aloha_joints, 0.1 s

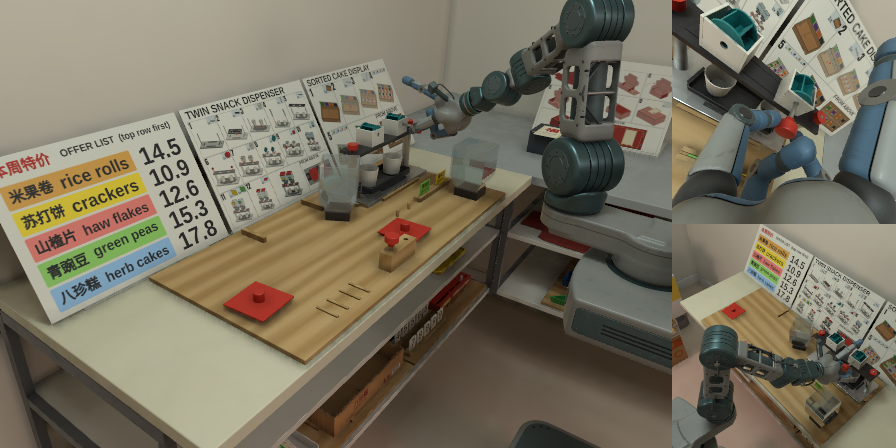R joints 5 34 3 132 -26 -8 68, 675 -187 177, 83 -11 -54, -13 -99 0, 24, tips 0 -19 157, 126 0 136, 0 25 159, 23 0 99. Torso joints 582. Base. Camera 11 1082 607, 53 -72 -45, -80 -60 2
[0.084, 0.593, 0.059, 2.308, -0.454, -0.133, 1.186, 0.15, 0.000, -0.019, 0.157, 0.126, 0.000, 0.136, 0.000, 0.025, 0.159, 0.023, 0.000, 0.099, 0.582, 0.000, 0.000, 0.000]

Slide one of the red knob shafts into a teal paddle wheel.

[0.071, 0.580, 0.094, 2.263, -0.433, -0.134, 1.207, 0.06, 0.000, -0.013, 0.155, 0.126, 0.000, 0.136, 0.000, 0.013, 0.154, 0.023, 0.000, 0.099, 0.582, 0.000, 0.000, 0.000]
